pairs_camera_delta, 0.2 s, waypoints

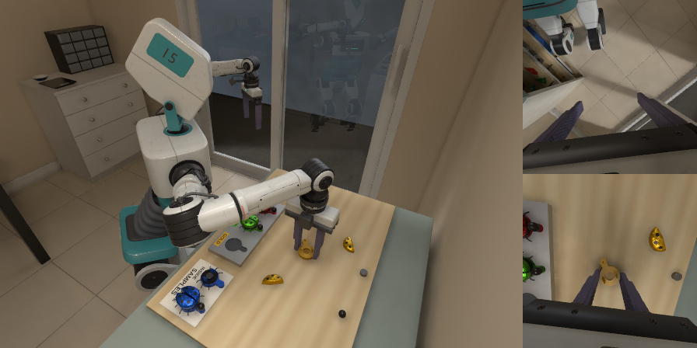R 128 212 805, 0 81 58, 84 32 -45, 46. L -44 -253 1360, 1 81 58, -42 -52 74, 128. Base. Camera 672, -1 -81 -58

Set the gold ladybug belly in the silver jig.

R: position x=-5 y=-24 z=-17 rotation rx=+0.0 ry=+3.3 rz=+2.2 grip=-10 | L: position x=+0 y=+0 z=+0 | base forward=+0 left=+0 turn_left=+0.0
